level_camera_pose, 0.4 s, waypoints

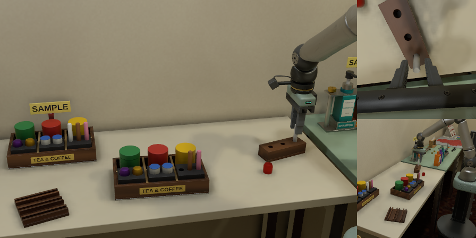R 368 670 1331, 0 100 0, -15 0 99, 30. Camera 1573, 1 44 90, 100 -2 0
R592668583500600500485500599030

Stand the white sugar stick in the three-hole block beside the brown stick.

R592668583500600500486500599010
